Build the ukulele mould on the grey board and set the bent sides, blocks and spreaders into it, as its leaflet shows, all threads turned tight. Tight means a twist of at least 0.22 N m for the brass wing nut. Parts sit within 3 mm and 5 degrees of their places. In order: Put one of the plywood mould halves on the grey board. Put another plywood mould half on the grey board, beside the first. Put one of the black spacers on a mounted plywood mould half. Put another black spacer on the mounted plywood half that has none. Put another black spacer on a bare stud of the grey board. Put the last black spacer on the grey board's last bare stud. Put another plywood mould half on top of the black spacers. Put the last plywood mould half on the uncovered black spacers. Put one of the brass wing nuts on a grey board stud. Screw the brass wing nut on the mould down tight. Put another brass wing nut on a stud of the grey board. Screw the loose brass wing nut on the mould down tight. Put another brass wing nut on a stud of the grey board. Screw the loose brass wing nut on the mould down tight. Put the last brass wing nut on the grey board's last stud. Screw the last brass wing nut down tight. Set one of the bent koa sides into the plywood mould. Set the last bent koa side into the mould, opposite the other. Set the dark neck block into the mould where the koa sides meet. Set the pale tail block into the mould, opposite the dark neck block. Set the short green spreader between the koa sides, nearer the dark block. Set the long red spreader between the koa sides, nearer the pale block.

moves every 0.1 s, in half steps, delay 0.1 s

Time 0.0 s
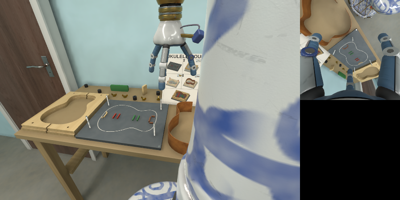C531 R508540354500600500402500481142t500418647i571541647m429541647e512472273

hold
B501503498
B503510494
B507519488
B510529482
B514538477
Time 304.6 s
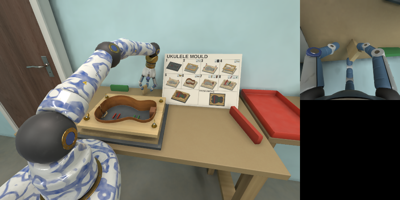C531 R485601462479597514420475554048t500461647i526513650m474513650e454531385

hold
hold
R496490495
R491476488500498500500
R475454470501494498500
R461438450500490497500
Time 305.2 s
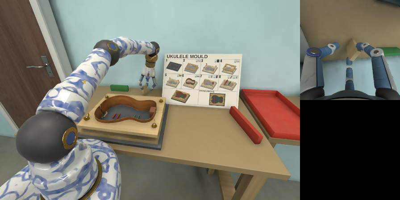C531 R484599461479597514419475554047t500461647i526512650m474512650e452528385

R442432430498488499500e425402460
R435434417497484498500e422402447
R427440411497482498500e427404434
R425446407497482498500e436412423
R425454404497482498500e443418416
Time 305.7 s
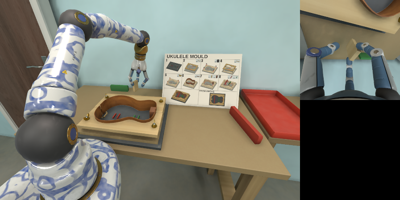C531 R468582441480597512413476542047t500461647i526512650m474512650e431499368

R423462403497480498500e453426411
R420476401496480499500e464432406
R420488401496480499500e476440403
R420500403496482499500e489448403
R424510406497482500500e500458409
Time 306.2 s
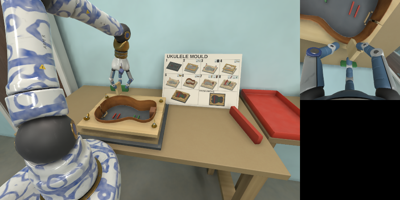C531 R448576415480598508406478527047t500461647i526512650m474512650e423481343

R436524423497484500500
R451538445497488500500
R466550472
R480556490498498499500
R488552499
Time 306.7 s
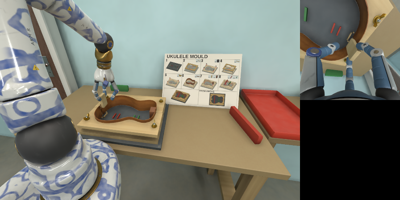C531 R435583401479598505404478519047t500461647i526512650m474512650e424478334

R492542501
R494526501
R496516502
hold
R500502500
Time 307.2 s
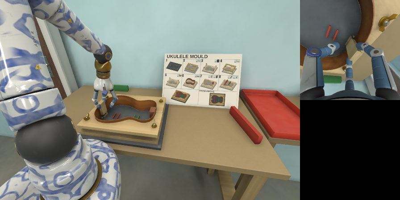C531 R433593401480598505404479518047t500461647i526512650m474512650e421480340

hold
hold
hold
R500500500500500503500
R497500500
R497502500501498506500
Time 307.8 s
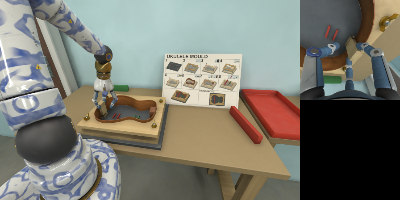C531 R433593401479598505404478518047t500461647i526512650m474512650e421480340

R497502500501498508500
R499504502
R499508502500500503500
R500508500500500503500
R500508500
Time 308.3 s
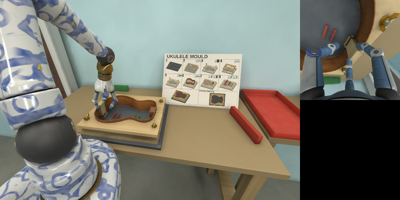C531 R432595401474597505405474517047t500461647i526512650m474512650e422481342

R500508500500500500500
R500508500500500497500
R498506499500500497500
R497506500499500494500
hold
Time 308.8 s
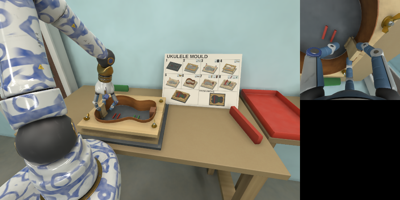C531 R432597401475597505405475518047t500461647i526511650m474512650e421482343

R499502502498500496500
hold
hold
hold
R501500498i495499499m505500499
R504500498500498500500i499500500m501500500
